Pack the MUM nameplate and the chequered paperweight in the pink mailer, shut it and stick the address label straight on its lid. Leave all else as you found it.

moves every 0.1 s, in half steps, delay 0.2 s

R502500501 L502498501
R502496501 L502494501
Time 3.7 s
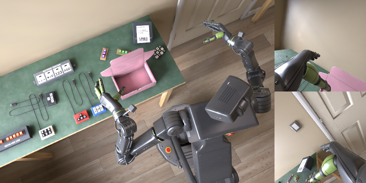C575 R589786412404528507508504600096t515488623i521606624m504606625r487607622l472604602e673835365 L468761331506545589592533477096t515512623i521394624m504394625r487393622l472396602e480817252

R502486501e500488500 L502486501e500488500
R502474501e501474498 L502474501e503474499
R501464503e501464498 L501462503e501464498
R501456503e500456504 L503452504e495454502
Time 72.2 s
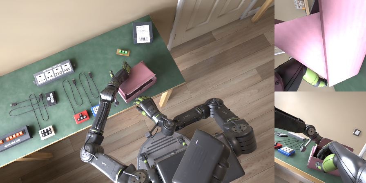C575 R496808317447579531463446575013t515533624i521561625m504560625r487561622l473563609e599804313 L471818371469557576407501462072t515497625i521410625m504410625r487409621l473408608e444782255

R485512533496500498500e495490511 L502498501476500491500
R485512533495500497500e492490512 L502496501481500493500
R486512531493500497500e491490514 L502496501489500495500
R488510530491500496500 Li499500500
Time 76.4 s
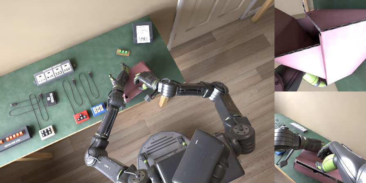C575 R500801339463593500444477580011t516534624i521561625m504560625r487561622l473563609e603792326 L469817367450547572418500443072t516497625i521409625m504410625r487409621l473408608e448791248

R522546468531502523500t499497501 L503500499
R520544472536500526500
R516546481537500524500t498496501
R510548489535500523500t498495501e539540428
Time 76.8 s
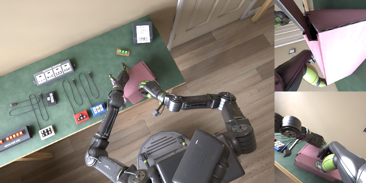C575 R504811334448583521451451572010t516536624i521561625m504560625r487561622l473563609e616802314 L469817367450547573418501443072t516497625i521410625m504410625r487409621l473408608e448791248

R503546499534502522500t498494501e526534430
R500542504530502521500e511530434 Li501500500
R500532504524500516500t498493502
R500528504515500509500t498492502
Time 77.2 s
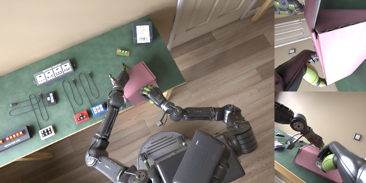C575 R504818333434563541463425554009t516537623i521561625m504560625r488562622l473563609e622810299 L469817367450547573418500443071t516497625i521410625m504410625r487409621l473408608e448791248

R499524506t497491502
Rt497489502r500497499 Li501499500
Rt497488502r500495499
Rt497487502r500494499
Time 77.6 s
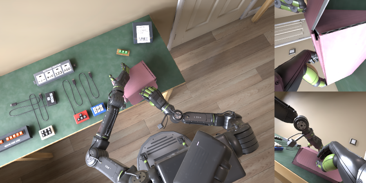C575 R505819332432558545465420549008t516537623i521561625m504560625r487565622l473563609e622812294 L469817367450547573418500443071t516497625i521410625m504410625r487409621l473408608e448791248

hold
R498514508t497487503r500493499
R505502498t497487503r500492498
R515490483
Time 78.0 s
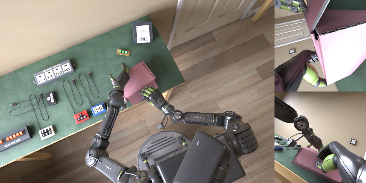C575 R505819332432558545465420550010t515535624i521561625m504560625r487564622l473563609e622812294 L469817367450547573418500443072t516497625i521410625m504410625r487409621l473408608e448791248

R523474469t498490502r500499500
R529470458r500503501
R519472449489500495500t500498500
R501478445477498487500t502506499r500503500
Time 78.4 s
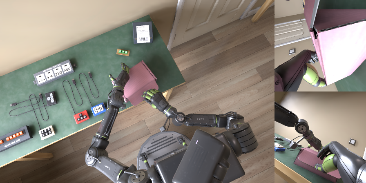C575 R509816326432559544464422551022t513523626i521561625m504560625r487559621l473563609e627811291 L469817367450547573418501443072t516497625i521410625m504410625r487409621l473408608e448791248

R485484451470498484500t502509498
R478488458468498483500t502508498e454506523
R480492468476496486500
R488494479483496490500 Li502499501
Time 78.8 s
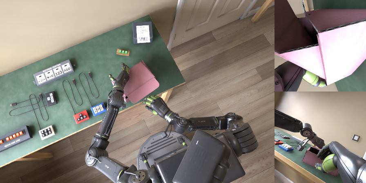C575 R507813315439574529456438565015t514531625i521561625m504560625r487561621l473563609e621812293 L469817367450547573418501443072t516497625i521410625m504410625r487409621l473408608e448791248

R497496488t500501500
R500496496498500499500 Li502500500
hold
hold
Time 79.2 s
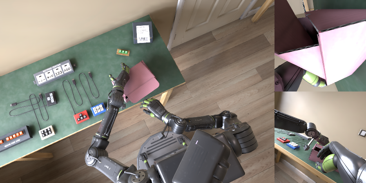C575 R506812311443579522452446569013t515533624i521561625m504560625r487561621l473563609e617813294 L469817367450547573418501443072t516497625i521409626m504410625r487409621l473408608e448791248

R505476513
R510454527502500501500 Li501500500
R511442538504502500500
R509440546
R499454555503500499500e489476552
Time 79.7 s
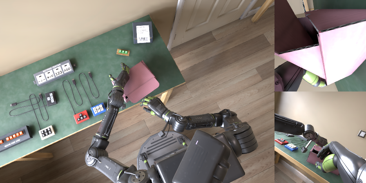C575 R507805317443579524453445568012t515533624i521561625m504560625r487561621l473563609e616811299 L469817367450547573418501443072t516497625i521410625m504410625r487409621l473408608e448791248

R489472561504500500500e490474549
R488492558e495480533
R490512544502502501500e502490514
R496536522
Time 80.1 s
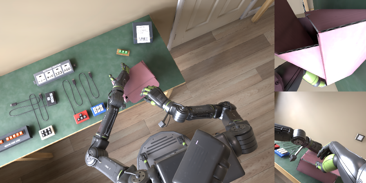C575 R505798328443578526452443567012t515533624i521561625m504560625r487561621l473563609e614806309 L469817367450547573418501443072t516497625i521410625m504410625r487409621l473408608e448791248

R502554505502500501500
R505560494504500502500
R506558492508500506500
R506552496516500512500e524522449
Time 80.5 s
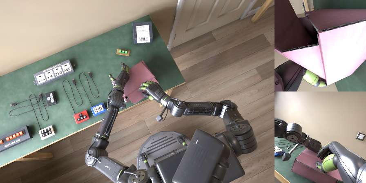C575 R504809333443578527453442567011t515534624i521561625m504560625r487561621l473563609e617808305 L469817367450547573418501443072t516497625i521410625m504410625r487409621l473408608e448791248

R504546500523502517500t500498500e517524440
R501532503526502519500e507526428
R498520504529500518500t499497501e496526425
R498512504522500515500
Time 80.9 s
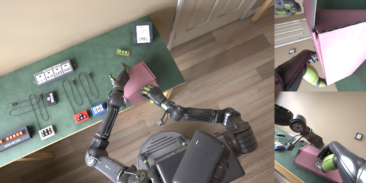C575 R505817332436567537460430558010t516535624i521561625m504560625r487561621l473563609e621813292 L469817367450547573418501443072t516497625i521410625m504410625r487409621l473408608e448791248

R497508505514500509500t498496501
R497504505506500505500
R497502505t498494501
R497502505502502501500t498494502r500500501
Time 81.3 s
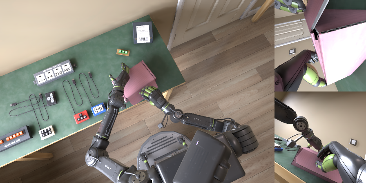C575 R504819333430555545466419547010t516535624i521561625m504560625r487561621l473563609e620815283 L469817367450547573418501443072t516497625i521410625m504410625r487409621l473408608e448791248

hold
Rt498494502
Rt498493501
hold
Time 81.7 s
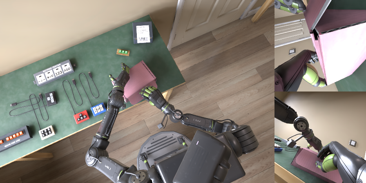C575 R504819333430554546467418546011t516535624i521561625m504560625r487561621l473563609e620816282 L469817367450547573418500443072t516497625i521410625m504410625r487409621l473408608e448791248

R497500507r501501501
R495498511t497492502
R491496514 Li501501499
R491496514
R493494514
R493492514r499503500 Li501498500
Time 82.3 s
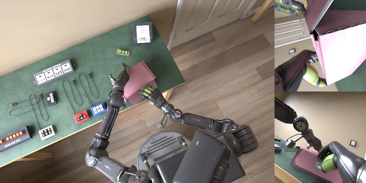C575 R503818334430555546467418547014t515531625i521561625m504560625r488560622l473563609e619816283 L469817367450547572418500443071t516497625i521411625m504410625r487409621l473408608e448791248

R493492514t498498500
R494492513
Rt499502499 Li502498501
R498494508t499504499
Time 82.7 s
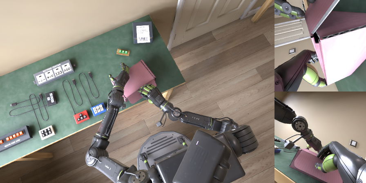C575 R502817335430555546466418547018t514527626i521561625m504560625r488561621l473563609e618815285 L469817367449547572418501442071t516497625i520410625m504410625r487409621l473408608e448791248

Rt499506499r500499500
Rt499507498 Li503500500
R500494504t499507498
R508490493t499506498
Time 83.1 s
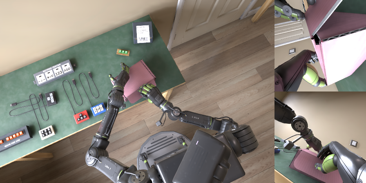C575 R502817336430555546466418547016t514529625i521561625m504560625r487562622l473563609e618815286 L469817367450547572418501443072t516497625i520409626m504410625r487409621l473408608e448791248

R519486478t500504499
R528480464
R533476454t500500501 Li503500500
R534476447496500498500t500498501
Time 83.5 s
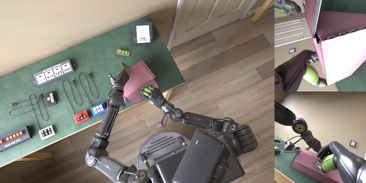C575 R505815331430555546466418547009t514536623i521561625m504560625r487561621l473563609e622815283 L469817368450547573418501443072t516497625i521410626m504410625r487409621l473408608e448791248

R528482445491500496500t500497501e531492490
R505488452482498491500
R483494461472498485500
R473498468467498480500t501499500
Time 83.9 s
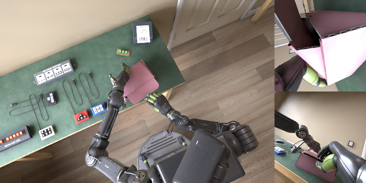C575 R510812319433563540462425555012t514533624i521561625m504560625r487561621l473563609e627814281 L469816367450547573418501443072t516497625i521410626m504410625r487409621l473408608e448791248

R474500470469496481500
R480500477476496484500
R489498486485498491500
R495498491
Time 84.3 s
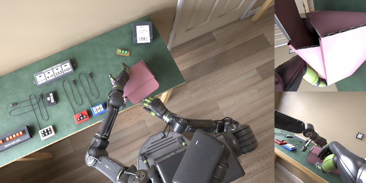C575 R505812313441577525453442567013t515533624i521561625m504560625r487561621l473563609e618815286 L469816367450547573418501443072t516497625i521410625m504410625r487409621l473408608e448791248

R499498497498500499500
hold
hold
R501510507
